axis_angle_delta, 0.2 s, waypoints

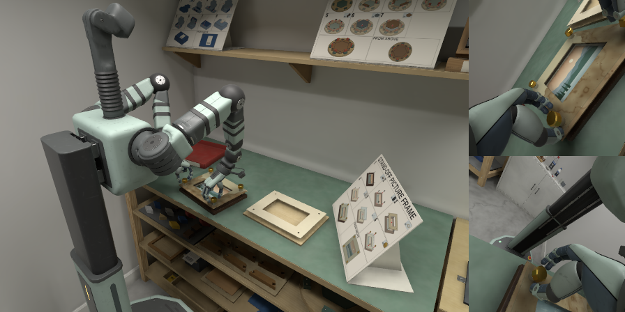R 350 -128 930, 0 0 -100, -93 37 0, 36, tips 12 15 104, 19 64 105, 5 63 105, -8 34 55. L 367 86 931, 0 1 -100, -99 16 0, 36, tips 12 -15 104, 20 -63 106, 5 -64 105, -8 -34 55. Base. Camera -343 -886 1617, 66 61 -43, 68 -74 -1

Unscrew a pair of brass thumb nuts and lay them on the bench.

right position: 0.0 0.0 0.0; rotation: 0.00 0.01 -1.00 12.5; gripper: 3.6; thumb: 0.0 0.0 0.0; index: 0.0 0.1 0.0; middle: 0.0 0.0 0.0; ring: 0.0 0.0 -0.1
left position: -0.1 0.1 0.0; rotation: 0.00 0.01 -1.00 12.5; gripper: 3.6; thumb: 0.0 0.0 0.0; index: 0.0 0.0 0.0; middle: 0.0 0.0 0.0; ring: 0.0 0.0 0.0
base: 0.0 0.0 0.0
